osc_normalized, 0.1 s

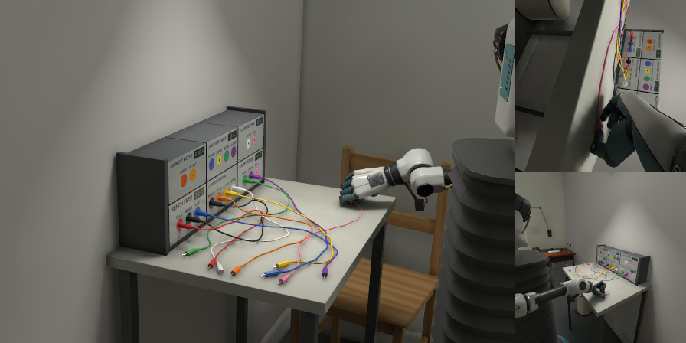R 373 -347 3, 55 -59 -60, 75 66 4, 7, tips 17 31 106, 18 63 108, 7 43 74, -10 40 67, -21 39 60. Base. Camera 367 1391 621, 14 -94 -30, -99 -16 2

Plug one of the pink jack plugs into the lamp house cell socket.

[0.000, 0.000, 0.000, 0.000, 0.000, 0.000, 0.95, 0.002, 0.028, 0.003, 0.007, -0.032, 0.000, 0.000, 0.000, 0.000, 0.000, 0.000, 0.000, 0.000, 0.000, 0.000, 0.000, 0.000, 0.000]
